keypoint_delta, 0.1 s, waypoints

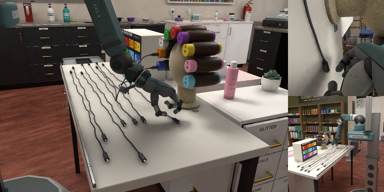R 94 338 700, 32 73 -60, 90 -4 43, 13, tips 17 27 106, 17 67 108, 7 44 74. Camera 370, 1 36 93, 100 -2 0

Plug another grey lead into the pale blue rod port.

R518501507498501500506501505t500500500i500501500m500500500
